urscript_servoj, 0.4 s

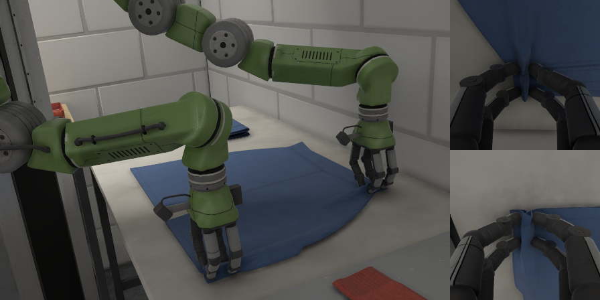R joints -7 -38 55 80 139 120 21, 369 -163 16, 0 0 -100, -57 82 0, 10, tips 18 -11 147, 18 15 146, -18 15 147, -18 -13 147. L joints -3 42 9 32 149 99 97, 644 173 17, 0 0 -100, -57 82 0, 9, tips 18 11 147, 18 -15 147, -18 -12 147, -18 13 146. Torso joints 762. Base. Camera 559 -801 452, -23 92 -33, 97 21 -9
servoj([-0.1184, -0.6572, 0.9561, 1.3993, 2.4327, 2.0901, 0.3672]) # right
rq_move(234) # right
set_thumb([0.018, -0.011, 0.147]) # right
set_index([0.018, 0.015, 0.146]) # right
set_middle([-0.018, 0.015, 0.147]) # right
set_ring([-0.018, -0.013, 0.147]) # right
servoj([-0.0449, 0.7252, 0.1577, 0.5608, 2.6085, 1.7297, 1.6966]) # left
rq_move(236) # left
set_thumb([0.018, 0.011, 0.147]) # left
set_index([0.018, -0.015, 0.147]) # left
set_middle([-0.018, -0.012, 0.147]) # left
set_ring([-0.018, 0.013, 0.146]) # left
set_torso([0.762])
set_base([0.000, 0.000, 0.0000])

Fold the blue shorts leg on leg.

servoj([-0.1233, -0.6537, 0.9512, 1.3937, 2.4328, 2.0889, 0.3724]) # right
rq_move(255) # right
set_thumb([0.018, -0.010, 0.147]) # right
set_index([0.018, 0.013, 0.146]) # right
set_middle([-0.018, 0.009, 0.147]) # right
set_ring([-0.018, -0.006, 0.147]) # right
servoj([-0.0433, 0.7340, 0.1446, 0.5512, 2.6144, 1.7157, 1.7019]) # left
rq_move(255) # left
set_thumb([0.018, 0.006, 0.147]) # left
set_index([0.018, -0.010, 0.147]) # left
set_middle([-0.018, -0.004, 0.147]) # left
set_ring([-0.018, 0.007, 0.146]) # left
set_base([0.000, 0.000, 0.0001])
